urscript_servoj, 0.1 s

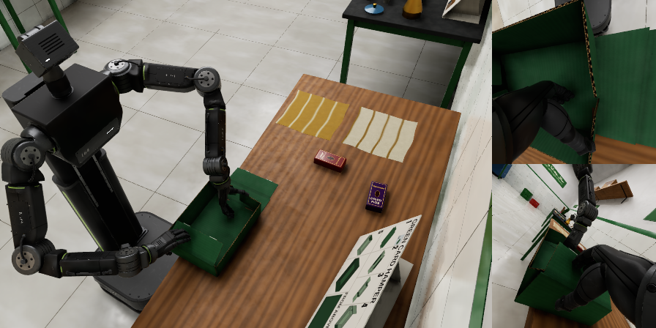R joints 21 39 -34 95 98 -53 -65, 473 -99 892, 11 44 -89, 21 86 45, 68, tips 12 -1 105, 18 79 106, 3 79 105, -10 80 102, -24 81 90. L joints 86 32 -124 91 66 -42 -62, 553 167 847, 67 33 -66, 38 61 70, 81, tips 13 8 103, 18 -86 105, 3 -90 106, -10 -90 102, -23 -87 86. Torso joints 780. Base. Camera 1102 -529 2075, -38 54 -75, 85 52 -7
servoj([0.3665, 0.6784, -0.6003, 1.6668, 1.7091, -0.9176, -1.1383]) # right
rq_move(41) # right
set_thumb([0.012, -0.001, 0.105]) # right
set_index([0.018, 0.079, 0.106]) # right
set_middle([0.003, 0.079, 0.105]) # right
set_ring([-0.010, 0.080, 0.102]) # right
set_little([-0.024, 0.081, 0.090]) # right
servoj([1.5045, 0.5579, -2.1580, 1.5886, 1.1500, -0.7355, -1.0904]) # left
rq_move(0) # left
set_thumb([0.013, 0.008, 0.103]) # left
set_index([0.018, -0.086, 0.105]) # left
set_middle([0.003, -0.090, 0.106]) # left
set_ring([-0.010, -0.090, 0.102]) # left
set_little([-0.023, -0.087, 0.086]) # left
set_torso([0.780])
set_base([0.000, 0.000, 0.0000])

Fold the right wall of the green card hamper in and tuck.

servoj([0.4342, 0.6776, -0.6560, 1.6553, 1.6337, -0.9606, -1.0623]) # right
rq_move(47) # right
set_thumb([0.012, 0.000, 0.105]) # right
set_index([0.018, 0.075, 0.106]) # right
set_little([-0.023, 0.081, 0.090]) # right
servoj([1.4896, 0.5448, -2.1655, 1.5704, 1.1330, -0.7345, -1.0814]) # left
set_thumb([0.014, 0.007, 0.103]) # left
set_index([0.025, -0.110, 0.091]) # left
set_ring([-0.011, -0.090, 0.102]) # left
set_little([-0.024, -0.088, 0.085]) # left
set_torso([0.779])
